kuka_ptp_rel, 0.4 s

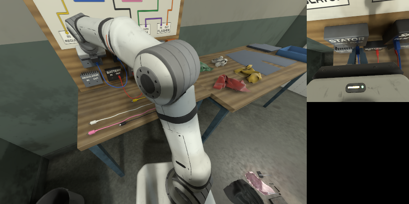R joints -42 18 73 -16 52 25, 581 414 1017, 59 25 -77, 39 -92 0, 11. Torso joints 221. Base. Camera 4 144 1255, 71 -5 -70, -7 -100 0

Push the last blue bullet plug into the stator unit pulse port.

PTP_REL {A1 0.17, A2 1.03, A3 -1.53, A4 0.08, A5 0.77, A6 -0.53}
GRIP(0.0)
